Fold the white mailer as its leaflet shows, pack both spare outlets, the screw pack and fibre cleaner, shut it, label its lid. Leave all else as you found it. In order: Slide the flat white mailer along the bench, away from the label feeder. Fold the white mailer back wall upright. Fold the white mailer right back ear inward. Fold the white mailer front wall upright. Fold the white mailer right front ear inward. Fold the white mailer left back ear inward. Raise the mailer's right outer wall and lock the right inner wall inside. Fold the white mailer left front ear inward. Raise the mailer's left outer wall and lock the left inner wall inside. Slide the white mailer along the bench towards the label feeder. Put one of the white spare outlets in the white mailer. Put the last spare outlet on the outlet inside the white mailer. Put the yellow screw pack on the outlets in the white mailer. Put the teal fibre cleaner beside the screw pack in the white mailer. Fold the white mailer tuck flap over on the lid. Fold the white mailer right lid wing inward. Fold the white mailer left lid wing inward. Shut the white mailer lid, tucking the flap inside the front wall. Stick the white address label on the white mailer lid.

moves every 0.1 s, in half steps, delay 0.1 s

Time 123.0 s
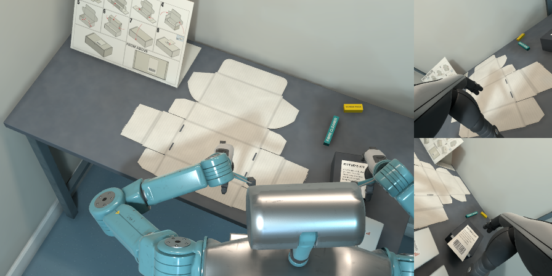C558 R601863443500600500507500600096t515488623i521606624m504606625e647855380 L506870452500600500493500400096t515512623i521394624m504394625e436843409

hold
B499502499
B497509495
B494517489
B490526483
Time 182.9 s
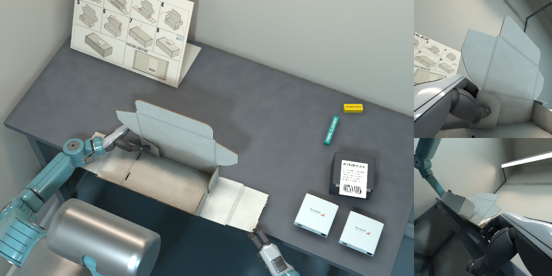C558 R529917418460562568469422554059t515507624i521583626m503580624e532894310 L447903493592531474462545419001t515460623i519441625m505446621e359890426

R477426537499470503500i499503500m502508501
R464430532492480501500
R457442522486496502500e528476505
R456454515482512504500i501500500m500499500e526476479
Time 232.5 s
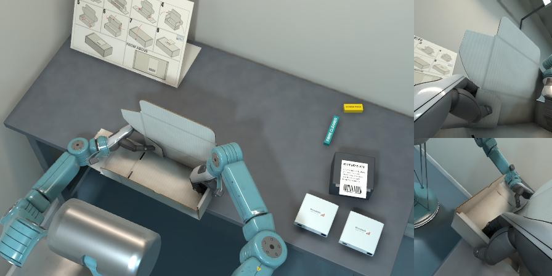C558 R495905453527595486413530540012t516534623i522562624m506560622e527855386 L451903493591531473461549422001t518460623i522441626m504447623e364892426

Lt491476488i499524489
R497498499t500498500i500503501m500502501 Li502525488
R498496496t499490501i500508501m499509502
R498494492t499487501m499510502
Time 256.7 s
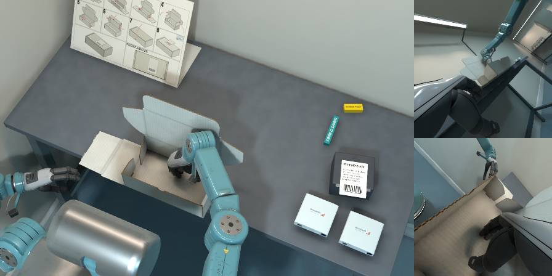C558 R479908468528596494414528542050t515514624i521579626m504580625e505848397 L385927474574564518437576485064t515492625i521413625m504414626e337887402

Ri500520498 L535496543
L527466530500510500500m500499499e500486533
L520432515500522500500e483468534
Ri500520499 L519416513499530498500e489464549
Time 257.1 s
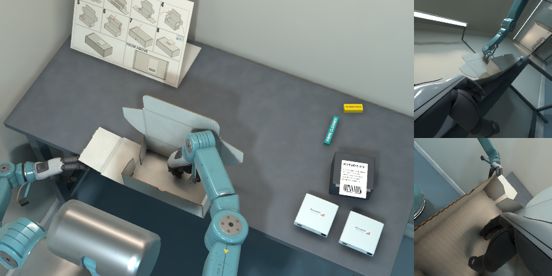C558 R479908468528596494414528542050t515514624i521579625m504580625e505848397 L392925481575564517437577486063t515492625i521413625m504414626e341887409

L527416521498534496500e508468567
L538424526499536494500e526472576
Ri500519500 L551430525499538494500m499499500
L560436521499536494500
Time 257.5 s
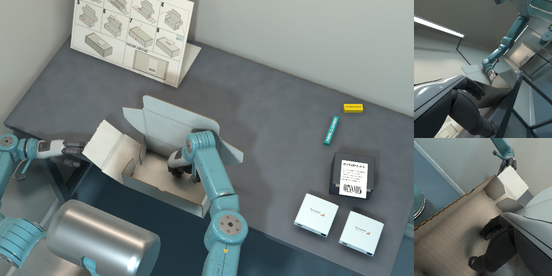C558 R479908468528596493414528542050t515514624i521580625m504580625e505848397 L397908484578563500437578500064t515492625i521413625m504414625e341880422

L569442517498536492500
L576452513497536493500
L584460510498534495500
L586470496498524496500m500499501
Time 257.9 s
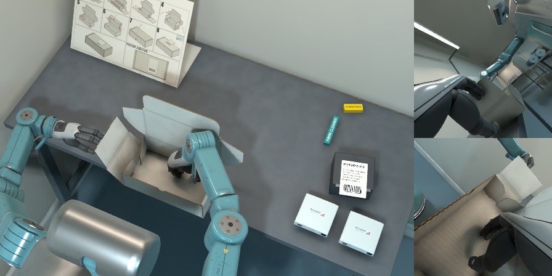C558 R479908468528596494414528542050t515514624i521579625m504580625e505848397 L410894486578558478444581516064t515492625i521413625m504414625e355876438

Ri499520500 L581478485499512498500
L551490486499504498500i501500500m501501500
L519498498
hold
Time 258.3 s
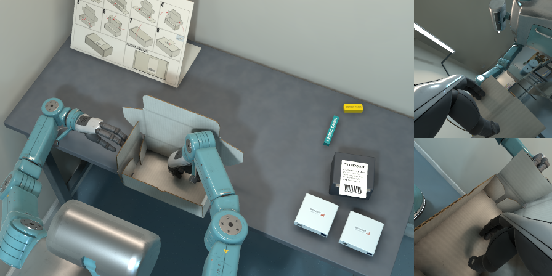C558 R479908468528596494414528542050t515514624i521579626m504580625e505847397 L427887483575556466449583524064t515492625i521414625m504413626e364877442

Li500499500
hold
Ri500520499
L515504500503500507500
L541506492508500518500
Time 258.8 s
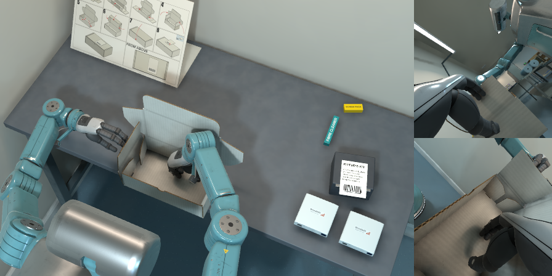C558 R479908468528596494414528542050t515514624i521579626m504580625e505847397 L427887483575556466449583523063t515492625i521414625m504414625e364877442

L556510488512500527500t500498500i500502500m500501500e492494502
L559512489514500531500t500494500i500505500m500502500
L551518492514498531500t500491500i499506500m500503500
L540524497515498528500t500501500i499499500m499499500
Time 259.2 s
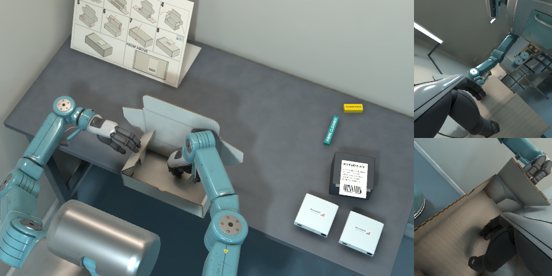C558 R479908468528596494414528542050t515514624i521579626m504580625e505847397 L436889481564571471436571530060t515491625i522416625m505415625e363876442

L529526500515498528500t500501500i500501500m499500500
L519522502514498531500m500502500
L513516505514498531500t500496499i500503500m500501500
L511514504514500531500t500492499i500504500m500502500
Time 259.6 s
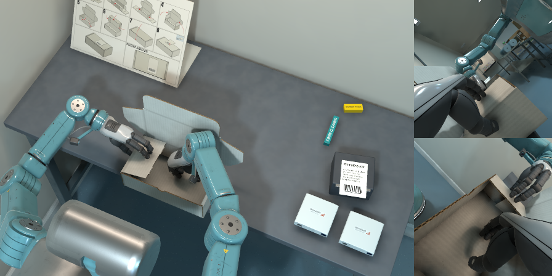C558 R479908468528596494414528542050t515514624i521579626m504580625e505847397 L442893480547586480422551536057t515489625i521418625m504416625e364874444

Ri500520498 L511514504513500529500
L511514504513500529500t500493500i500504500m500502500
L509512505511500524500i499504500m500502500
hold
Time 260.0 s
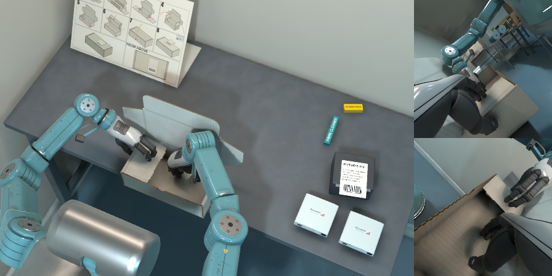C558 R479908468528596494414528542050t515514624i521580625m504580625e505848397 L443896480527596490413529540051t516486624i522420625m504418625e365870447

L504508505t499497500i500502500
Ri500519500 Lt498498500i500501500m500499500
Lt498499500
L505512502501500506500i499500500
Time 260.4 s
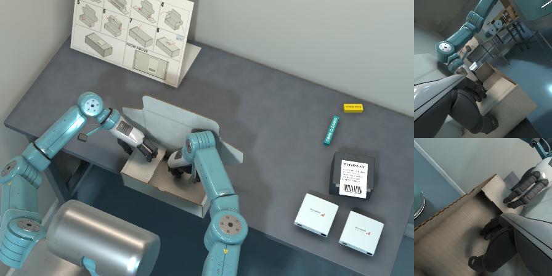C558 R479908468529596494414529542051t515514624i521580624m504580625e505848397 L443896481522597493412523541050t517485624i521421625m504419625e365869448

L507518501505500515500t498501500i500498500m500499500
L511522499510500522500t499502500i500497500
Ri500519500 L511524499511500524500t499503500i500497500m500499500
L507526501508500523500t500491499i500505500m500502500
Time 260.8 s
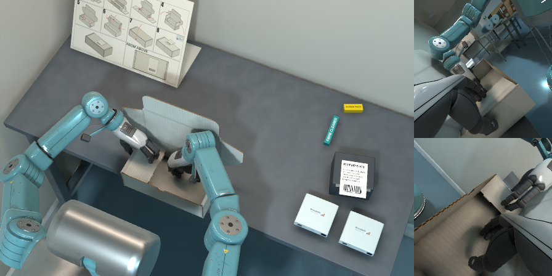C558 R479908468528596494414528542050t515514624i521580625m504580625e505848397 L444898480513599497410513541055t515488624i521419625m504418625e367868449

L501526502506500519500
Ri500519500 L499522503507500515500
L499520503507500515500t501492500i500504500m500502500
Ri500519500 L500520504504502514500t501491500i500505500m500502500
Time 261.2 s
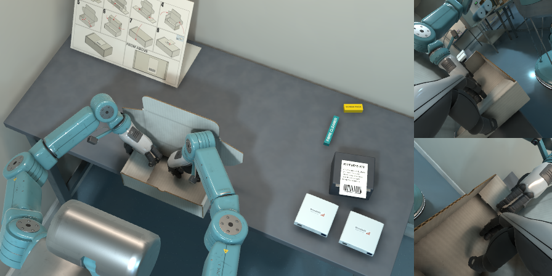C558 R479908468528596494414528542050t515514624i521579625m504580625e505848397 L444901480500600502409499541050t515486624i521422625m504419625e369867450

L500518504503502512500t501490499i500506499m500503500
L497518503502500510500t501489499i500506499m500504500
L497516503504500509500t501488498i500506499m500504499
L497514503503500507500t501488498i500506499m500504499
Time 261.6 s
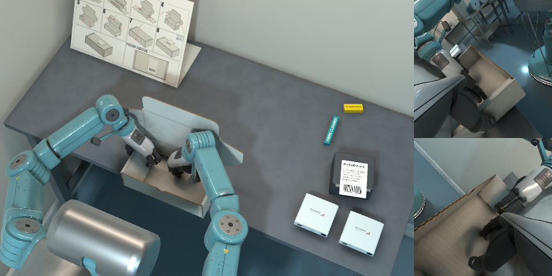C558 R479908468528596494414528542050t515514624i521579626m504580625e505847397 L443904481490599507410488541040t515480624i521428625m504423625e371867451

L499512503t501488498i500506500m500504500
L500512504t501487498i500506499m500504500
L498512505498500501500t501487498i500506499m500504500
Ri500520499 L497510503497500499500t501485497i499507499m500504500
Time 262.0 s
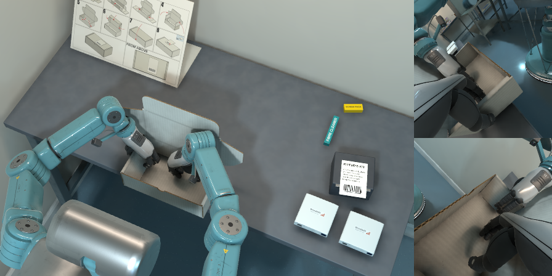C558 R479908468528596494414528542050t515514624i521579626m504580625e505847397 L442905481487599509410484541031t516476623i521432624m504427624e371867451

L495506504496500495500t501485496i499508498m500504499
L494504505494502492500t501484496i499509498m500504499
L494506507493502490500t502484496i500511497m500504499
L496504506495500489500t502484496i500513497
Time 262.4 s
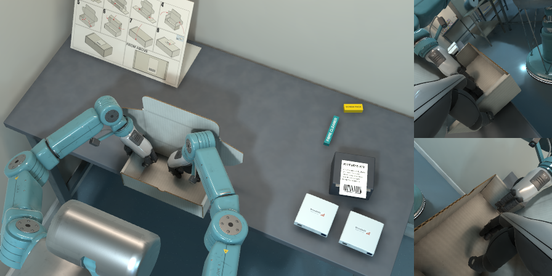C558 R479908468528596494414528542050t515514624i521579626m504580625e505848397 L441906482489599507410487541023t515471623i520433625m504432624e370867450

L498504505495500489500t502484495i500514496m500505499
L497504503493500490500t502483495i499516496m500506499
L497504503493500490500t502482494i499517495
L498504505496500491500t502481494m500506499
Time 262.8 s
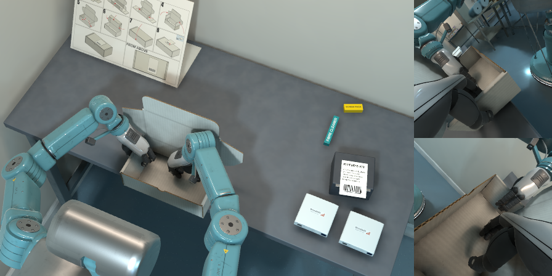C558 R479908468528596494414528542050t515514624i521579626m504580625e505847397 L440906482497600504409495542020t516469623i521434625m504433624e368868449

Lt502479493i500517494m500506498
Lt502479493i500517494m500506498
Lt503479492i500516494m500506498
Lt503478492i499515494
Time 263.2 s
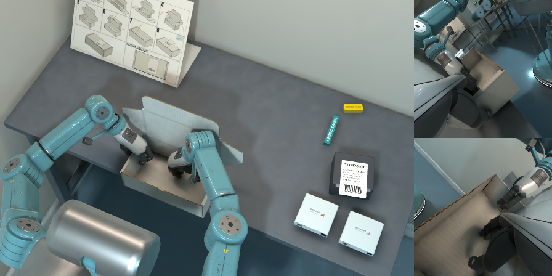C558 R479908468528596494414528542050t515514624i521579626m504580625e505847397 L439906483500600503409499542011t515465622i521440624m504439623e367868449

Lt503478491i499514494m500504499
Ri500521498 Lt503477491i499513495
R506518499 L508504499498500501500m501503499
R503492501 L508504499501500506500t503476490
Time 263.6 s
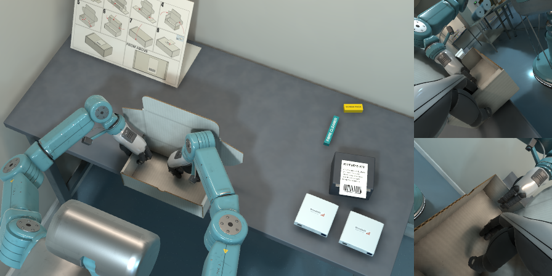C558 R479908468528596494414528542050t515514624i521579625m504580625e505847397 L439906483500600503409499541004t516463622i521444623m504443622e366868449

R490462498500502496500i500519499 L510504498502502510500m500503499
R473436488504500500500i500507499e538464496 L508506499505502511500i499514494
R462422480508500503500i500486501e546456494 L504506498504500509500t502478490m500504498
R454426477507500506500i500482501e535462495
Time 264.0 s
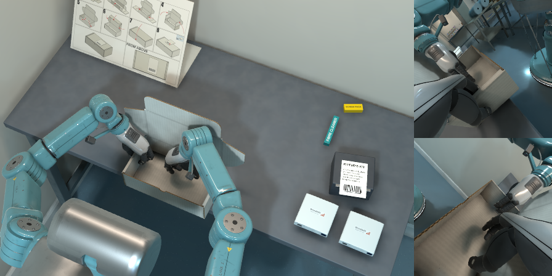C558 R477900467529595494414529543060t515514624i521598624m504580625e509844396 L440906483495600505409493542004t516462622i521443624m504442622e368867450

R444436479508500507500i500485501 Le498496501
R434448480508498507500e502468504
R422466483507498506500e486470504
R415490486507500506500e475486507
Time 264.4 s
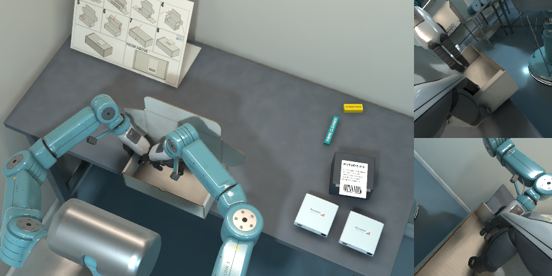C558 R465886463525597501413523544051t515514624i521580625m504580625e514836396 L440906483493600505409491541004t516462623i522443624m504442622e368866450

R432502491507500506500e477498508
R467504495
hold
hold
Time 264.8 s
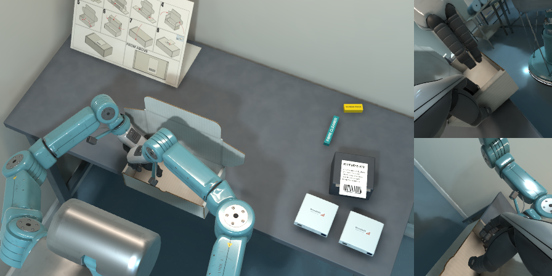C558 R451885461523597505412518544050t515514624i521579625m504580625e510834397 L440906483493600505409491541004t516462622i522443624m504442622e368866450

hold
Lm500505498
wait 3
Rt505502501i500504500
Rt528516499i501519498m500510502 Lt503479491
Rt549539487i503542490m500532502
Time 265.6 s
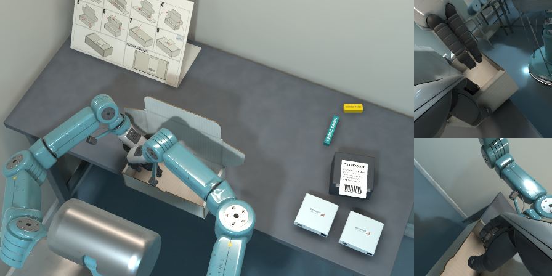C558 R451885461522597505412518544050t516514624i521580625m504580625e510834397 L440906483493600505409491541004t516462622i522443624m504442622e368866450

Rt548559469i505553476m500561487
Rt521568456i504542475m500555480
Rt492556460m500533482
Rt485532477i501509491m500512490 Lm500506497
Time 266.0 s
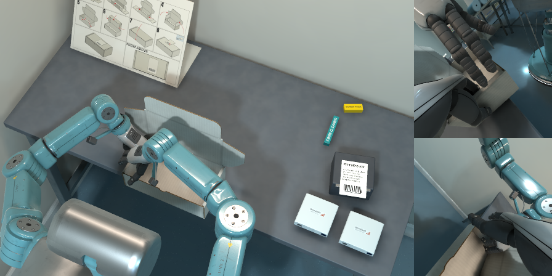C558 R451885461522597505412518544043t573582589i526638603m504642613e510834397 L440906483493600505409491541004t516462623i522443624m504442622e368866450

Rt492511492i500500499m500503497
Rt498502499i499483511m500492506
Rt502497502i498459515m501468513
Rt504495504i497450506m501448507
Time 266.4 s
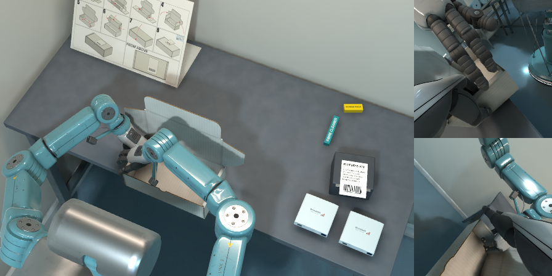C558 R451885461522597505412518544025t561601575i526637602m504646609e510834397 L440906483493600505409491541004t516462623i522443624m504443622e368866450

Rt503495503i498459495m500452498
Rt503497502i499479494m500472493
Ri500492496
Rt501499501i500497498m500495496
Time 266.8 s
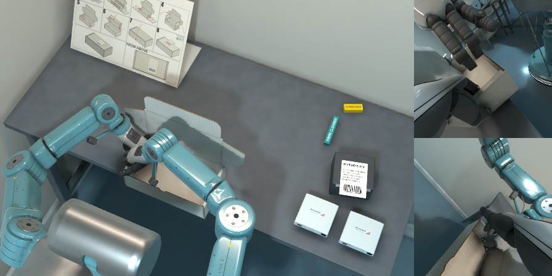C558 R451885461522597505412518544000t564597579i523583606m505588614e510834397 L440906483493600505409491541004t516462623i522443624m504443622e368866450

hold
R492506506
R477514517
R469524523
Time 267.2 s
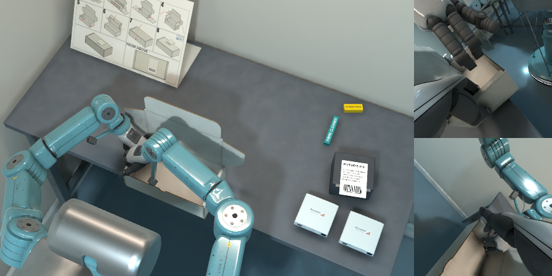C558 R450886462522597505412518544000t564596580i523581605m505584611e509834397 L440906483493600505409491541004t516462623i522443624m504443622e368866450

R472534521
R484534514
R495528504 Lm501507496
R502522499
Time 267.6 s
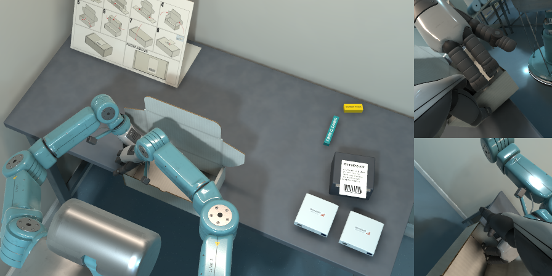C558 R445892465522597504412518544000t564596580i523581605m505584611e501838399 L440906483493600505409491541004t516462623i522443624m504443622e368866450

R504520498
R505522498
R510526498m501501502
R512530497497502497500m501501503
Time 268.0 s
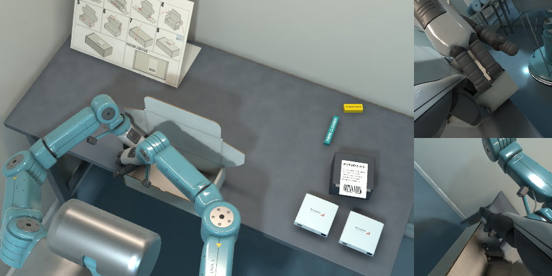C558 R445894465521598506412516545000t564596580i523581605m504583608e502840398 L440906483493600506409491541004t516462623i522443624m505443622e368866450

R514534496m501502505
R513538494
R515542495m501502506
R517544494m501502507
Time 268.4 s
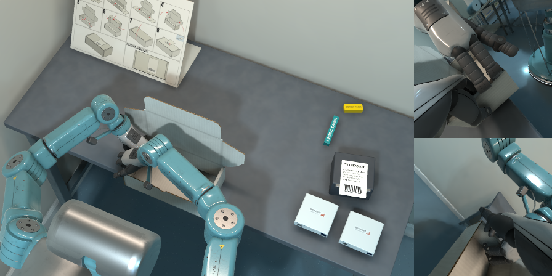C558 R445895465518598508412513545000t564596580i523581605m504583608e504841398 L440906483493600506409491541004t516462622i522443624m505442622e368867450

Lt503480492m500508496
Rm501502508
Rm501502509
Rm502503509
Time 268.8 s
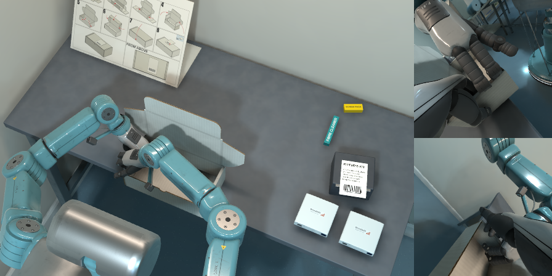C558 R445895465516598509411510545000t564596580i523581605m504583608e505842398 L440906483493600506409491541004t516462623i522443624m505442622e368867450

R515542495m502503509
hold
R514538496m502503508 Lt502490497i499508497m500504498
R510528498 Lt500499500i500501500m500501500
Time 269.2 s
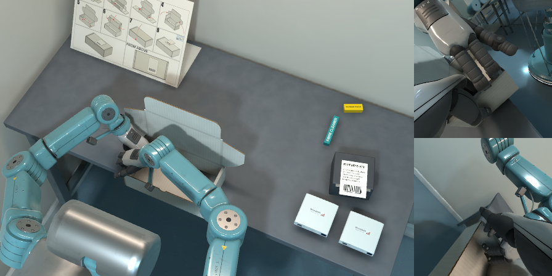C558 R445895465516598510411510545000t564596580i523581605m505583610e506842398 L440906483493600506409491541004t516462623i522443624m505442622e369867450

R504516500m501503508 L500504500t500501500i500499500m500499500
R500508500 Lt500501500i500498500m500498500
R504492498m500504504 Lt500501500i500498500m500497500
R510472493m500505503e495468502 Lt500502499i500497500m500497500
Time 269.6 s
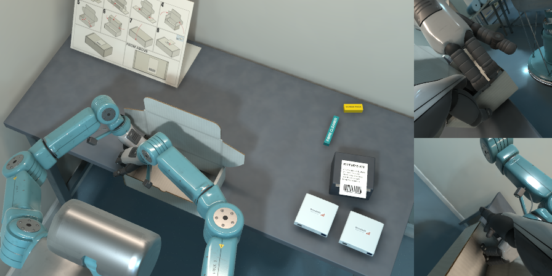C558 R445893465519598507412514545000t564596580i523581605m505583616e504841398 L440906482493600505409491542009t515464623i522441624m505441622e368867450

R519460485m500503499 Lt500508500i500494500m500494501
R534460473m499499495 Lt500508501i500494501m500495502
R532476474m499497494
R519490489 Lt500503501i499497501m500498502
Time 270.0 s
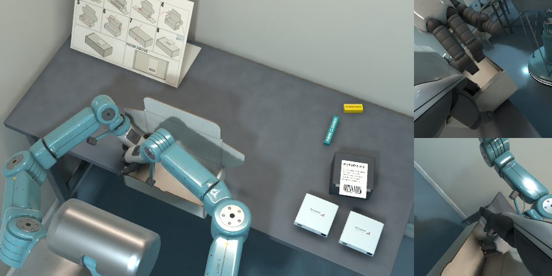C558 R451886461522597505413517545000t564596580i523581605m505586614e508835397 L440906483493600505409491542021t515471623i522435625m505435624e368866450

Rm500499498
Lm500499501
hold
hold
hold
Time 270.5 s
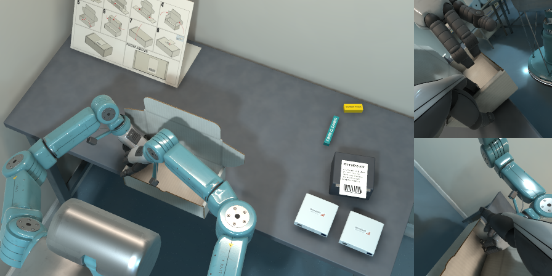C558 R452885461522597505413518545000t564596580i523581605m505584611e511834397 L440906483493600505409491542025t515473624i521433626m505433625e368866450

L498500496
hold
L499500498
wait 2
R542496485497500493500
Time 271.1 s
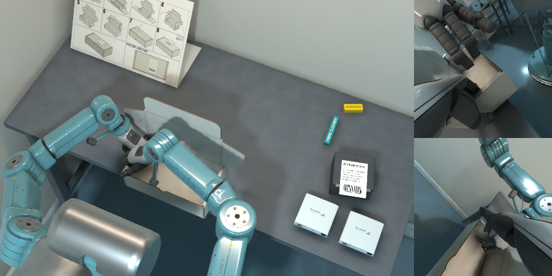C558 R452885461522597504413518545000t564596580i523581605m505584611e511834397 L440906482493600505409491542025t515473624i521433626m505433625e368866450

R583494471492500486500
R605492465491500484500e568480476
R603492466491500484500e563478474
R602494469492500482500
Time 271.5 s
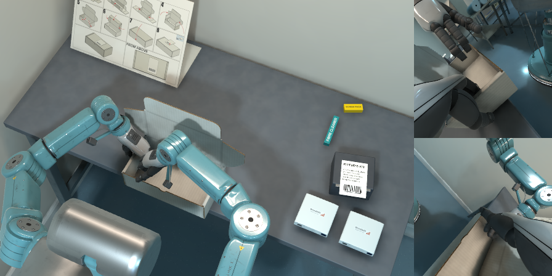C558 R466884456529596500414526544000t564596580i523581605m505584611e520832394 L440906482493600505409491542025t515473624i521433626m505433625e368867450

R601496467492500482500
R603500466490500483500
R602504469490500483500
R600518474490500483500e540494471
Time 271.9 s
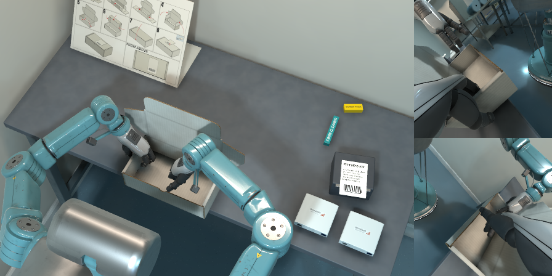C558 R489883448541591495418539542000t564596580i523581605m505584611e533829387 L440906482493600505409491542025t515473624i521433626m505433625e368867450

R591532478491500484500e531500477
R558536487493500490500
R522532495
R504520498
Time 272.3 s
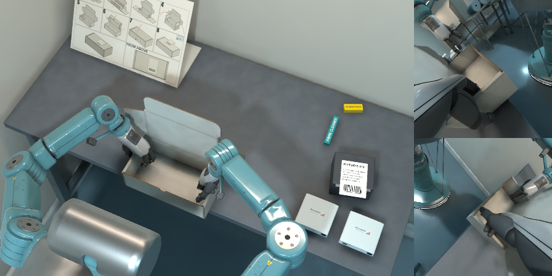C558 R507888443550586490423550539000t564596580i523581605m505584611e540830382 L440906482493600505409491542025t515473624i521433626m505433625e368867450

R504520498
R505522498 L503502501
R505522498
R507522497496502495500m500504502
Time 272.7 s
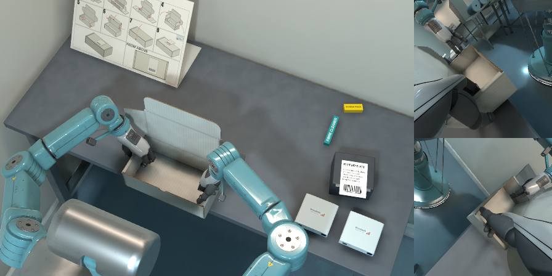C558 R507889444549587491422548540000t564596580i523581605m505582610e540831381 L440906482493600505409491541025t515473624i521433626m505433625e368867450

Rm500505503
hold
Rm500506504
Rm500506504
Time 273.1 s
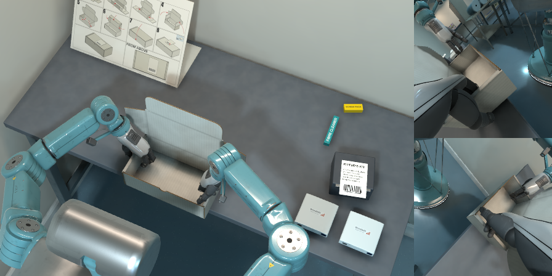C558 R507890444549587492422547540000t564596580i523581605m505581609e541831381 L440906482493600505409491541025t515473624i521433626m505433625e368867450

Rm500507504
hold
hold
R504516498500498491500 L500496500511502491500i500501500
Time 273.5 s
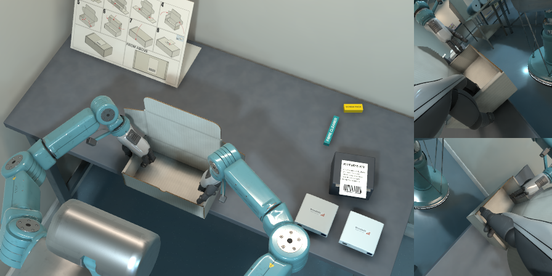C558 R507890444548587492422547540000t564596580i523581605m505583611e541831380 L440906482493600505409491542025t515473624i521433626m505433625e368867450

R504510498504494489500m500506502 L497492497525502482500
R502506499507494486500 L495490494529502478500
R500502500508494488500 L498488495529502478500
L498490495529502478500
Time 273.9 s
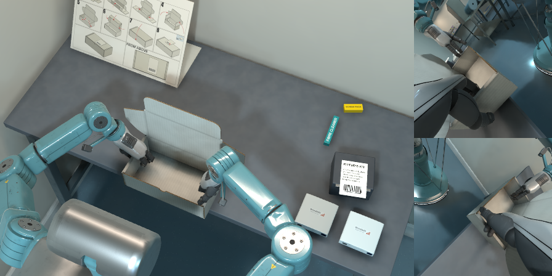C558 R507889444551586497422548540000t564596580i523581605m505584612e542831379 L440905482501599517409494541025t515473624i521434626m505433625e360868447

R498504501500498496500 L496490495528502479500
L497494497516502486500
Rm500501500
hold
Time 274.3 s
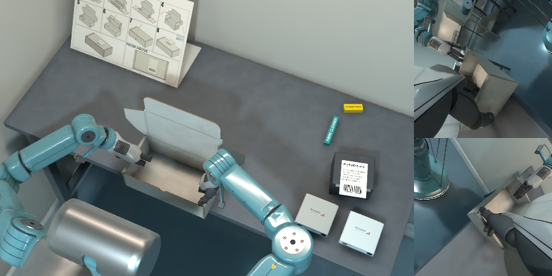C558 R507889444554584501423549540000t564596580i523581605m505587613e542830379 L439902481517591537409500542025t515473624i521434626m505433625e350867441

Rm501500499 L500502500500500500500t500498500i500504500m500503500
Lt500496500i500506500m500505500
Rm501499499 Lt500496500i500506500m500505500
Rm500499500 Lt500496500i500506500m500505500
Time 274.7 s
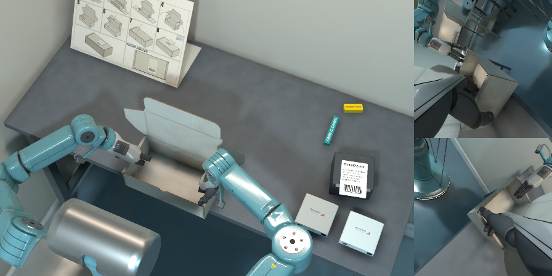C558 R507889444555584501423550540000t564596580i523581605m505586611e542830379 L439902481517591537409500542019t515471624i521438626m505437626e350868441

Rm500499500 Lt500496500i500506500m500505500
Rm500498500 Li500506500m500505500
Lt500496500i500501499m500506499
Lt500496500m500506500
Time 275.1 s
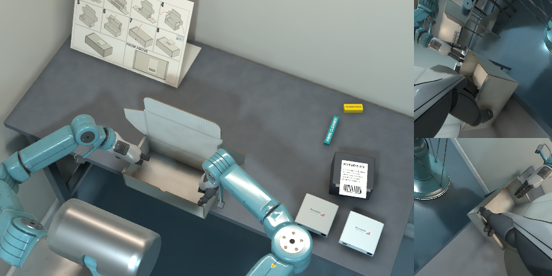C558 R507889444555584501423550540000t564596580i523581605m505585611e542830379 L440902481517591537409500542009t515467624i521443627m505442626e350868441

Lt500496500i500500499m500500499
Rm500498500 Lt500498499i500505499m500502499
Lt501492497i500509497m500504497
Lt501487495i499513496m500507497
